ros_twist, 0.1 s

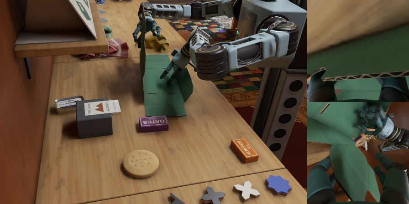R 511 -120 957, -4 96 -29, -82 13 56, 87, tips 19 -55 132, 19 48 132, -19 47 131, -19 -48 132. L 415 1 826, 49 -18 -85, 35 94 0, 43, tips 18 32 130, 19 -27 129, -19 -37 131, -19 36 131. Base. Camera 520 1129 1396, -3 -85 -53, -100 2 3

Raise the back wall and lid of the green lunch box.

right_twist: {linear: {x: 0.153, y: 0.006, z: -0.048}, angular: {x: 0.05, y: 0.70, z: -0.16}}
right_gripper: {position: 0.040}
right_thumb: {thumb_x: 0.000, thumb_y: 0.097, thumb_z: 0.002}
right_index: {index_x: 0.000, index_y: -0.142, index_z: -0.025}
right_middle: {middle_x: 0.000, middle_y: -0.130, middle_z: -0.027}
right_ring: {ring_x: 0.000, ring_y: 0.131, ring_z: -0.028}
left_twist: {linear: {x: 0.001, y: 0.003, z: 0.041}, angular: {x: 0.00, y: 0.00, z: 0.00}}
left_gripper: {position: 0.057}
left_thumb: {thumb_x: 0.000, thumb_y: 0.000, thumb_z: 0.000}
left_index: {index_x: 0.000, index_y: -0.010, index_z: 0.004}
left_middle: {middle_x: 0.000, middle_y: 0.000, middle_z: 0.000}
left_ring: {ring_x: 0.000, ring_y: 0.015, ring_z: -0.002}
cmd_vel: {linear: {x: 0.000, y: 0.000}, angular: {z: 0.00}}
